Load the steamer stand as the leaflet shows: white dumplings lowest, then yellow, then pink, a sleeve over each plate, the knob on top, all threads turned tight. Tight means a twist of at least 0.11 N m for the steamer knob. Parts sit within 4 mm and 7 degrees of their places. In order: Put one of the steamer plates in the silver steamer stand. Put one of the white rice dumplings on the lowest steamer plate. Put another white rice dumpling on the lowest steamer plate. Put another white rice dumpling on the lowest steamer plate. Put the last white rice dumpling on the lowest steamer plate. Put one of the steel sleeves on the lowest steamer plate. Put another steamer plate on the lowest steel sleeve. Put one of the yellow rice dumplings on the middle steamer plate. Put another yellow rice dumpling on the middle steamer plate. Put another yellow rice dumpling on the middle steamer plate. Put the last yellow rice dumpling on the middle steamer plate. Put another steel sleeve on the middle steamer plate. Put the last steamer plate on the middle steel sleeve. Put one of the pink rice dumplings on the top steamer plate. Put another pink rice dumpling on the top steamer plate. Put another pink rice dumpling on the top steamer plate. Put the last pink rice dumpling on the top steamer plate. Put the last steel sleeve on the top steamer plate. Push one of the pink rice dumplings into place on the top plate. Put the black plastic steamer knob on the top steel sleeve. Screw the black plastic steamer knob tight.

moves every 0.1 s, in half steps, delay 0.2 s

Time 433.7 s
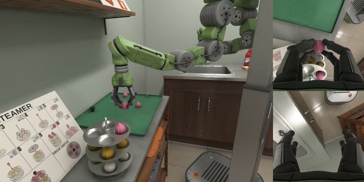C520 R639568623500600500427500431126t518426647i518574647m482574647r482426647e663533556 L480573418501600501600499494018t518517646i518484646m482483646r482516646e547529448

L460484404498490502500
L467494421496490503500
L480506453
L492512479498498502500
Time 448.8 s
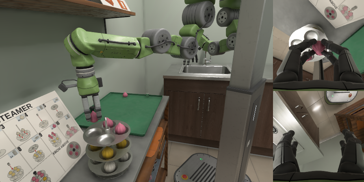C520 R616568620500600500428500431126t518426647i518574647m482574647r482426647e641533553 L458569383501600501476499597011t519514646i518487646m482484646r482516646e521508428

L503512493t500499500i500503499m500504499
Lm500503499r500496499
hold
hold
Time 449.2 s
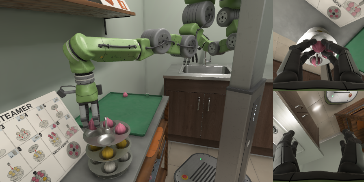C520 R616568620500600500428500431126t518426647i518574647m482574647r482426647e641533553 L458572381500600501480499598011t519514646i518487646m482484646r482516646e520508427

L502498500
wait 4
L504498501
L504496501
L504496501
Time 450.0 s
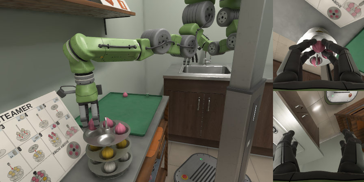C520 R616568620500600500428500431126t518426647i518574647m482574647r482426647e641533553 L458572381500600500480500598011t519515646i518487646m482483646r482517646e520509427

hold
hold
hold
L502512502e500516500
L504526501
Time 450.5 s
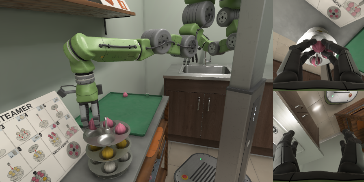C520 R616568620500600500428500431126t518426647i518574647m482574647r482426647e641533553 L458572381500600500480500598011t519515646i518487646m482483646r482517646e521509427

L504530501
L502520500i500502499m500502499r500497498
L502510502t499499499i500501499
Lr500497499
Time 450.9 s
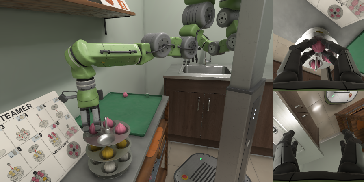C520 R616568620500600500428500431126t518426647i518574647m482574647r482426647e641533553 L458578381500600500480500598012t519515646i518487646m482483646r482517646e520513427

L504498499
L504498499m500502500
hold
Lr500498499
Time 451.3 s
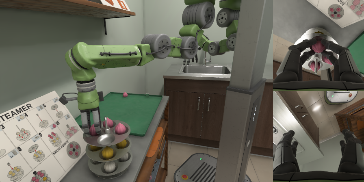C520 R616568620500600500428500431126t518426647i518574647m482574647r482426647e641533553 L459578381500600500480500598012t518515646i518487646m482483646r482517646e521513427

Lt500501500i500501500m500502499
Lt500503501i500497501m500499500r500501500
Lt500506501i500493501m500496500r500504500
Lt500506501i500492501m500495501r500505501
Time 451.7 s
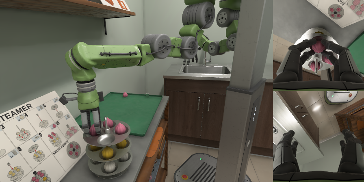C520 R616568620500600500428500431126t518426647i518574647m482574647r482426647e641533553 L458578381500600500480500598013t518516646i518486646m482483646r482517646e521513427

Lt500506500i500493500r500505500
Lt500504500m500498500r500504500
hold
hold
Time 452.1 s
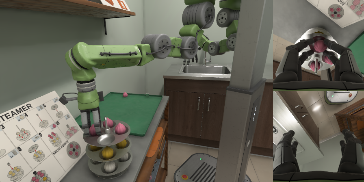C520 R616568620500600500428500431126t518426647i518574647m482574647r482426647e641533553 L459578381500600500480500598028t519523647i518479646m482478647r482522646e521513427

L502484500
L502460500t500498499i500503499m500503499r500497499
L503446504t500497499
L504446509
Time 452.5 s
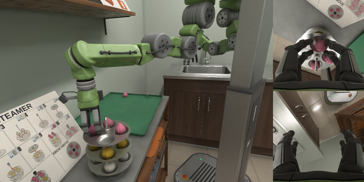C520 R616568620500600500428500431126t518426647i518574647m482574647r482426647e641533553 L458574381500600500480500598030t519523647i518478646m482478646r482523646e521511427

L502458530500496500500m500502500
L499476557500492500500t500501501i500498501m500498501r500501501
L499492584500488498500m500497501
L501502606500486498500
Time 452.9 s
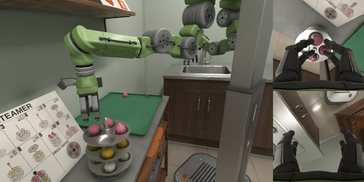C520 R616568620500600500428500431126t518426647i518574647m482574647r482426647e641533553 L458566388500600500477500597025t519521646i518480646m482481646r482521646e522509431

L504510618502484500500
L507516623502482500500
L511520622502480500500
L511522622502480500500
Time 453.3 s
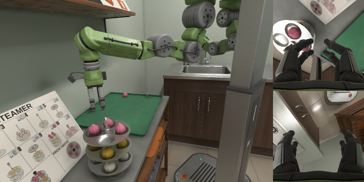C520 R616568620500600500428500431126t518426647i518574647m482574647r482426647e641533553 L458568416500600500464500593028t519522647i518479646m482478646r482522646e528516445

L510522620502482498500
L511524622502482498500
L511524622502482500500
L511524622502482500500
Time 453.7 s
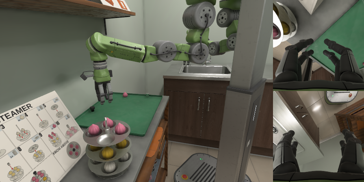C520 R616568620500600500428500431126t518426647i518574647m482574647r482426647e641533553 L460573440500600500452500588028t519522647i518479646m482478646r482522646e534523458

L512524620502482500500
L513524622502482500500
L513524622502482500500
L512524620500480500500
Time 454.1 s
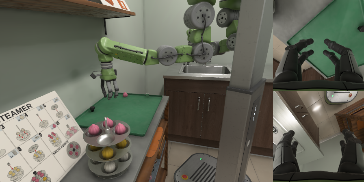C520 R616568620500600500428500431126t518426647i518574647m482574647r482426647e641533553 L462578467500600500440500580028t519522647i518479646m482478646r482522646e538529467

L512524620500480502500
L510524620502482502500
L512526620502482500500
L510524620502482500500
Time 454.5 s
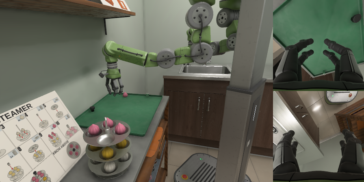C520 R616568620500600500428500431126t518426647i518574647m482574647r482426647e641533553 L464584494500600499429501571028t519522647i518479646m482478646r482522646e538534477

L510524620502482502500
L512524620502482502500
L512524618502482502500
L510524618502482502500
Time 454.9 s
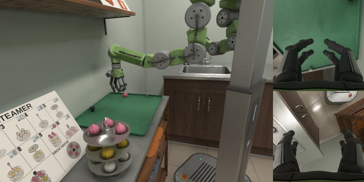C520 R616568620500600500428500431126t518426647i518574647m482574647r482426647e641533553 L467590521500600499420501560028t519522647i518479646m482478646r482522646e535537488

L510526620502480502500
L510528620502480502500
L511528612502484502500
L510528598502486502500
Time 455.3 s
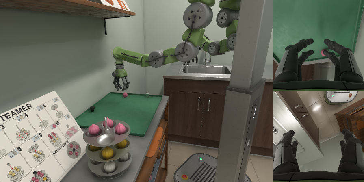C520 R616568620500600500428500431126t518426647i518574647m482574647r482426647e641533553 L469596548500600499412501548028t519522647i518479646m482478646r482522646e530536502

L507526572502488502500
L504524538
L500516512502498500500
hold
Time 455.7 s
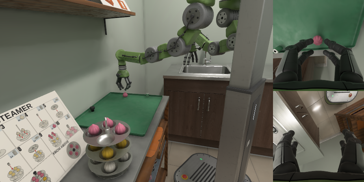C520 R616568621500600500428500431126t518426647i518574647m482574647r482426647e641533553 L471603565500600499409501541028t519522647i518479646m482478646r482522646e527532512

hold
hold
hold
hold
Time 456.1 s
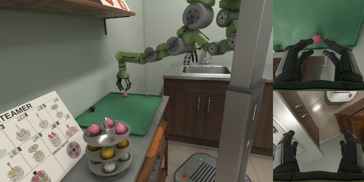C520 R616568620500600500428500431126t518426647i518574647m482574647r482426647e641533553 L470604565500600500409500541028t519522647i518479646m482478646r482522646e527532513

L502500498
hold
L502498498
hold
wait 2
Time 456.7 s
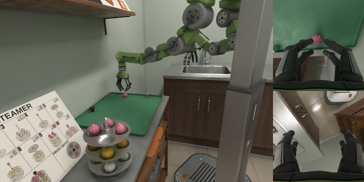C520 R616568620500600500428500431126t518426647i518574647m482574647r482426647e641533553 L470604565500600500409500541028t519522647i518479646m482478646r482522646e527532513

hold
L499500496
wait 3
L506506491t500503500i500496500m500497500r500503500
L509514484
